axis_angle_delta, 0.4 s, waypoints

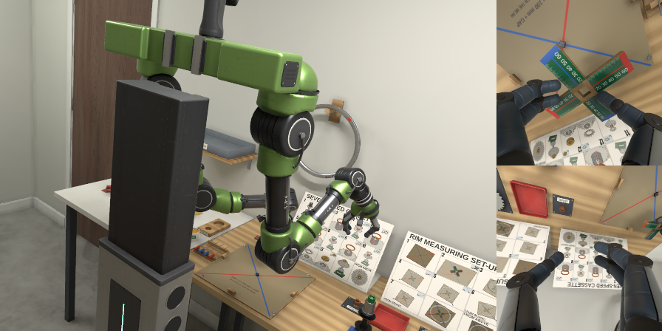R 545 -339 322, 36 12 -93, -31 95 0, 45, tips 0 -32 145, 12 30 147, -12 30 147. L 547 -11 125, 1 -1 -100, 60 80 0, 48, tips 0 33 132, 12 -32 133, -12 -33 133. Base. Camera -752 -694 914, 79 52 -31, 59 -80 16

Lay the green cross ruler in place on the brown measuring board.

right position: 0.0 0.0 0.0; gripper: 4.5; thumb: 0.0 0.0 0.0; index: 0.0 0.1 0.0; middle: 0.0 0.1 0.0
left position: -7.4 -1.9 -7.2; rotation: 0.00 0.01 1.00 31.9; gripper: 3.3; thumb: 0.0 -1.4 -0.5; index: 0.0 1.1 -0.4; middle: 0.0 1.2 -0.4
base: 0.0 0.0 0.0
